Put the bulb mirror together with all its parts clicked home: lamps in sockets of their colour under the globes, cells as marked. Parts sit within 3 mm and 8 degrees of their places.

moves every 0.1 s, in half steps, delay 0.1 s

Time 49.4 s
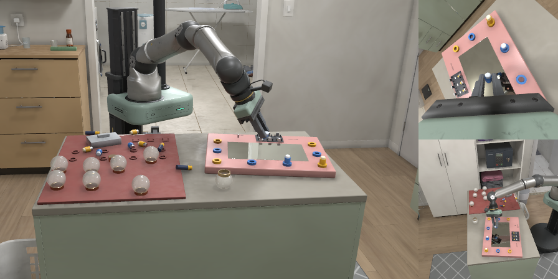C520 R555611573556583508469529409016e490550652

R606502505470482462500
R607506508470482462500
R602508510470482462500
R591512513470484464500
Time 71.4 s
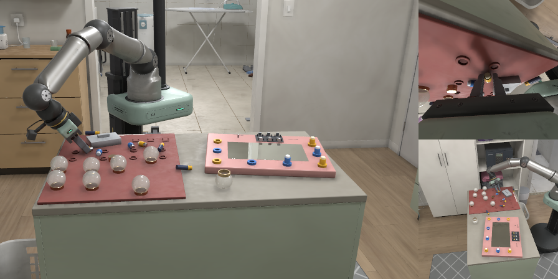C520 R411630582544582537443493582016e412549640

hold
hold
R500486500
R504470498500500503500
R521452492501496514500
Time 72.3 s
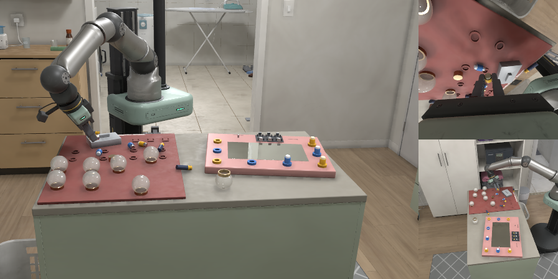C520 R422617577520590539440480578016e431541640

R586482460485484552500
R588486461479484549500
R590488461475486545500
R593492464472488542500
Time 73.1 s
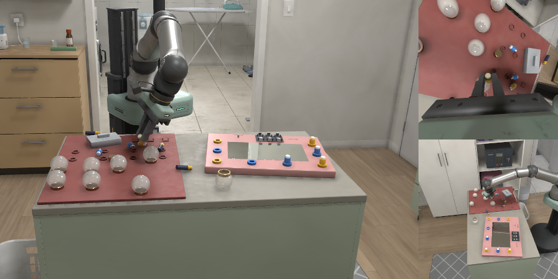C520 R463611561453588501444469577016e474541648

R602502480464486524500
R604504487464486519500
R604504493464486516500
R603506497464486513500
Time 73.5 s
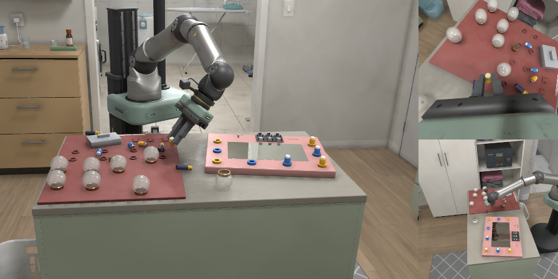C520 R486612557441576473440481578016e492545656

R602508501465486511500e573528548
R589510506469488507500e564530545
R577514508475490504500
R551520506483492504500
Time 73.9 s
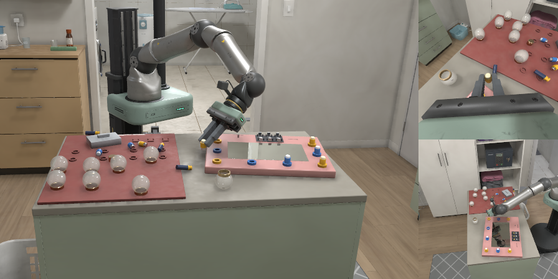C520 R507614558439562450434496575016e505551666

R531528504490494502500
R513526501494498500500
R503518500
hold
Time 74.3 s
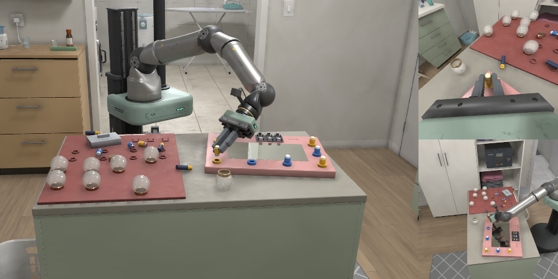C520 R513619559440557443431500573016e509555667

R501504501
hold
hold
hold
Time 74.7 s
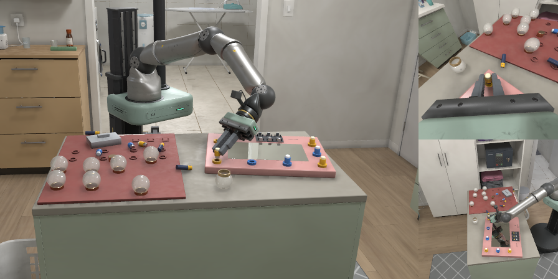C520 R513620559440557444431500573016e509555667

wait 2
R499504499
R499508499
R499512499
R500512500
R500508500
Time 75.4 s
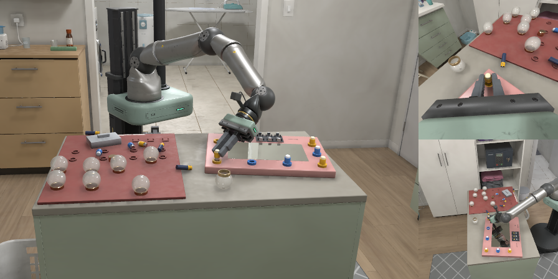C520 R513622559440557444431500573016e509557667

hold
hold
R500512500
R500522500
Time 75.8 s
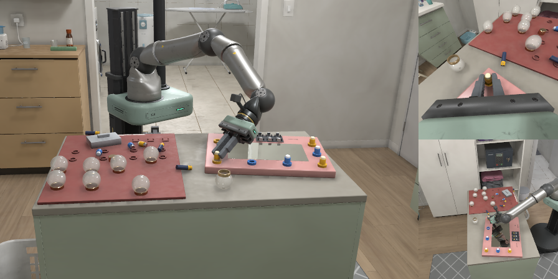C520 R513623559440557444431501573016e509557667

R500528500
R500538500
R499540501
R499532501
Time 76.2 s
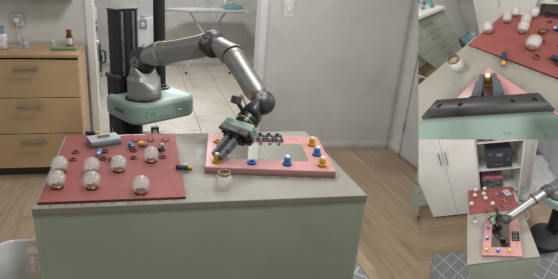C520 R513624559439555442432501573017e510559667

R499516501
R499500501
R499496501
hold
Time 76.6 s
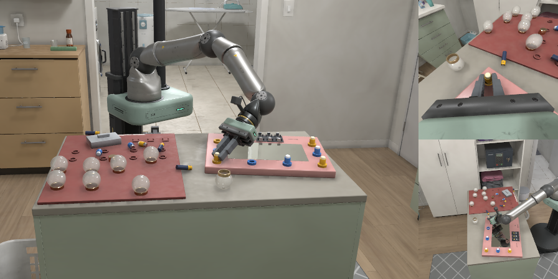C520 R513624559440557443431501573016e509558667

hold
R500498500500500500510
R500498500500500500508
hold
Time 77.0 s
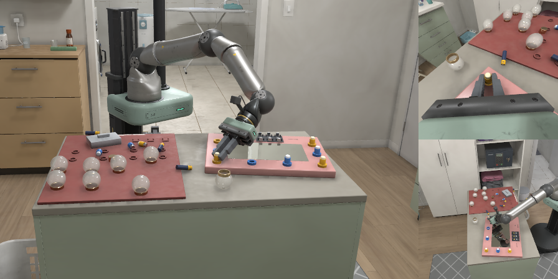C520 R513624559441557443431501573025e509557667

R500496500
R500482500
R497470500
R490460502500502497500
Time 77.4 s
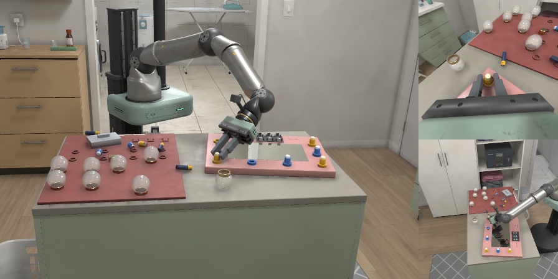C520 R513621559441557443431501573024e508555667

R479456502500508492500
R446464505501518479500
R414478511499528466500
R397484517497534459500
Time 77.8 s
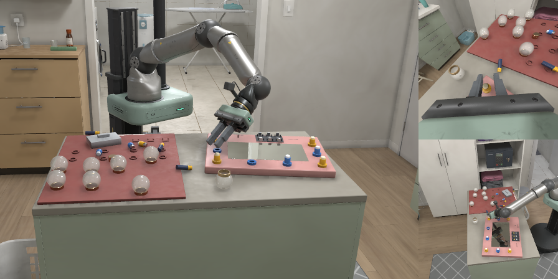C520 R504613559443564449439508579024e502543668

R398488523498540455500
R399492530498544452500
R402494535495546452500
R408494541495548452500
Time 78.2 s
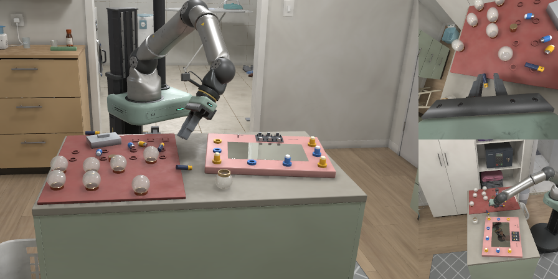C520 R481611565455581463473527592024e486526668

R415496542495548452500e430440514
R424500544495550452500e433446517
R430500547497550453500
R435500547498550455500
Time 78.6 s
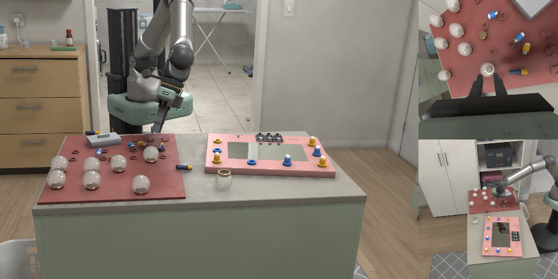C520 R463610575475593473521532592024e471513672

R445502548498550455500
R451506547495550455500
R454508547497550456500
R461510543498546458500
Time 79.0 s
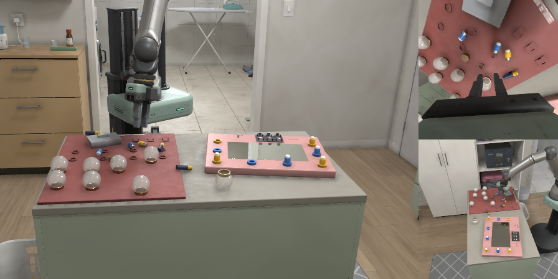C520 R451611585499597475563520575024e456505677

R469512537498542463500
R477518528499532472500
R488526519499520480500
R495524509500510492500
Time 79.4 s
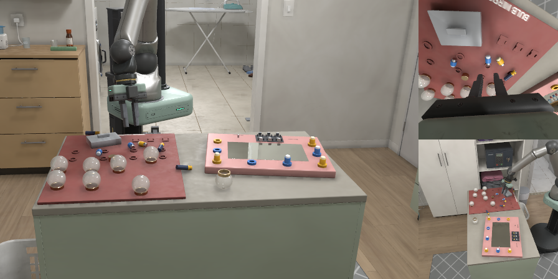C520 R445615593516595471585502553024e446502679

R499518504
R500510500500500500500
hold
R500502500
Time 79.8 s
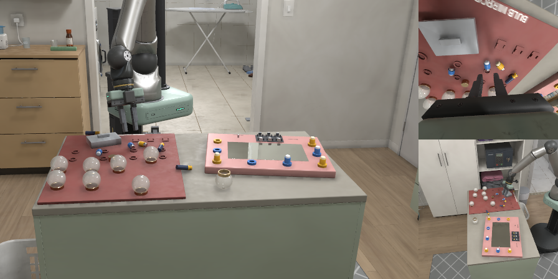C520 R444618593517594471586500551024e446503678

hold
hold
hold
hold
R499516501500498500500
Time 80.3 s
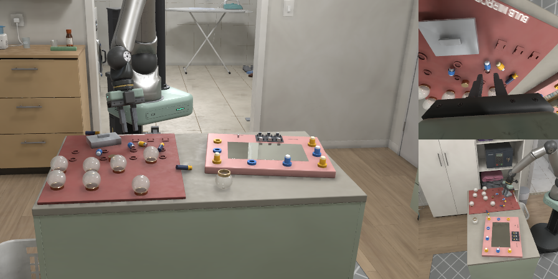C520 R444618594517594471586500551024e446503678

R497534500499496499500
R497548500499496499500
R499550501
R500538500
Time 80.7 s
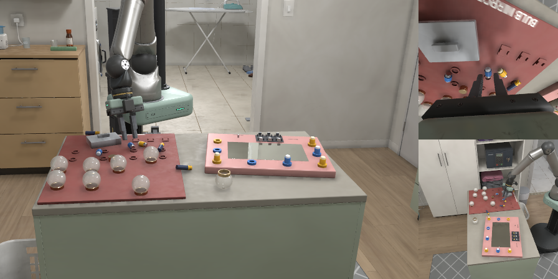C520 R444628594518594471585500553024e444506672

R500522500
R500510500
hold
hold
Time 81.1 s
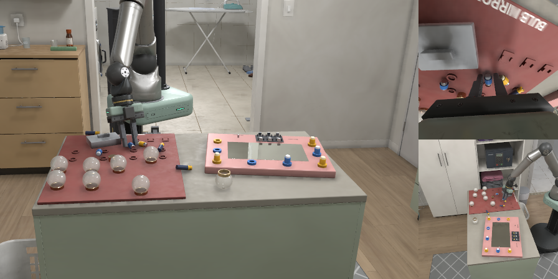C520 R444631594518594471585500553024e443508670

R500500500500500500496
hold
hold
hold
R500500500500500500480
